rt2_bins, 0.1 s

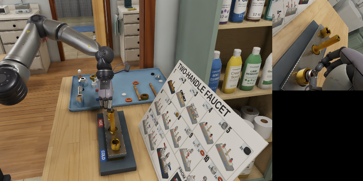R 65 -486 963, 5 0 -100, -99 15 -5, 7, tips 14 25 91, 15 51 91, 5 37 55, -9 35 49. Base. Camera -623 -466 1438, 85 -15 -50, -18 -98 -1

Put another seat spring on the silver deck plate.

0 128 128 127 128 128 128 255 128 128 128 128 128 128 128 128 128 128 128 128 128 128 128
